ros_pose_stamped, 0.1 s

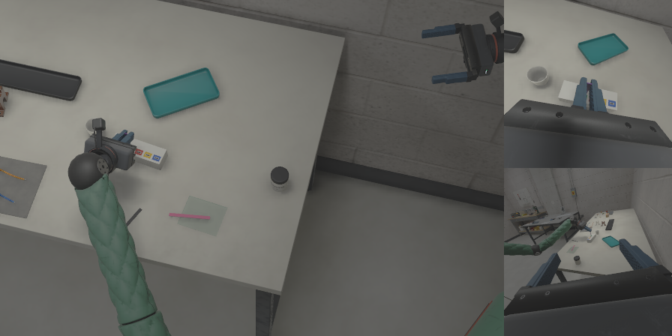R 691 -475 320, 51 86 -9, 86 -50 5, 110. L 1046 138 93, 48 -67 -56, -81 -58 0, 7. Camera 54 468 1746, 39 -28 -88, -58 -81 0
right_pose: {position: {x: 0.6910, y: -0.4750, z: 0.3195}, orientation: {x: -0.632, y: -0.383, z: -0.594, w: 0.319}}
right_gripper: {position: 0.1100}
left_pose: {position: {x: 1.0465, y: 0.1383, z: 0.0929}, orientation: {x: 0.786, y: -0.403, z: 0.416, w: 0.215}}
left_gripper: {position: 0.0068}

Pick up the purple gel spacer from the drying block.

right_pose: {position: {x: 0.6925, y: -0.4730, z: 0.3191}, orientation: {x: -0.634, y: -0.380, z: -0.592, w: 0.319}}
left_pose: {position: {x: 1.0463, y: 0.1385, z: 0.0946}, orientation: {x: 0.786, y: -0.403, z: 0.417, w: 0.215}}
left_gripper: {position: 0.0004}
